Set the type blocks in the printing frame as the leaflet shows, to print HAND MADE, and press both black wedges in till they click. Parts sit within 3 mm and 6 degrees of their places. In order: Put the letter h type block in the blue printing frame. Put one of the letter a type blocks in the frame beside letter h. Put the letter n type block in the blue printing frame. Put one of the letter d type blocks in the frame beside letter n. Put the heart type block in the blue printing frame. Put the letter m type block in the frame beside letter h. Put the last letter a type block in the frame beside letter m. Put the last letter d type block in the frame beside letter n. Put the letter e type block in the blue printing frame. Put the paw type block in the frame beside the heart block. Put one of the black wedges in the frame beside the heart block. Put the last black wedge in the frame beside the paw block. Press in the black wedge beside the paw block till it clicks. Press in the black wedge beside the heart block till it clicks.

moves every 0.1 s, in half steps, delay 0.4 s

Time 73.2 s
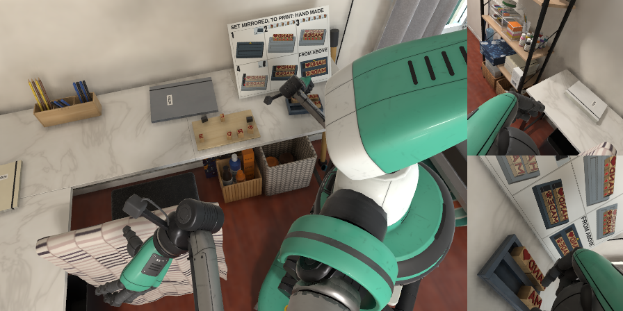C554 R555727473546589503497499600018t515524625i515570626m506544570r490541562l478540556e592719397 L438652298429560536529478593096t515512623i521394624m504394625r487393622l472396602e502634225

R405498455501506540500m500500501r500500502e495498503
R406500457501506540500r500499501e507500517
R406504457501506540500r500499501l501499501e510498522
R404508458501506540500e511498524
R404510458502506542500e511496527
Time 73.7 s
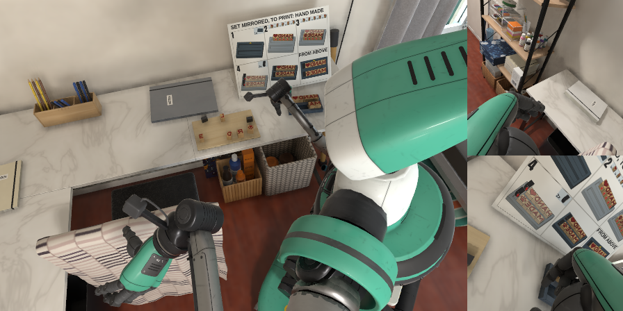C554 R527726461510600501503499600018t515524625i515570625m506543574r490541565l478540559e582719392 L438652297429560536529478593096t515512623i521394624m504394625r487393622l472396602e502634225

R409518458501504540500e512496528
R413522460501504538500e510496532
R430522468502504532500e506496527
R451520477501504523500e503496519
R475510488501502512500e502496511
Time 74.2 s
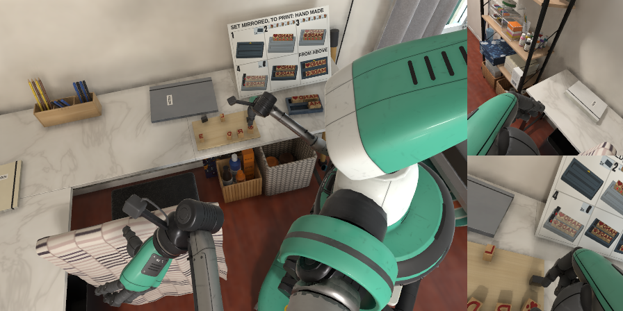C554 R500728449473596503509499600018t515524625i515570625m506543574r490540566l479539560e584718398 L438652298429560536529478593096t515512623i521394624m504394625r487393622l472396602e502633225

hold
R500500500
hold
R501502502
R502506499e507500507
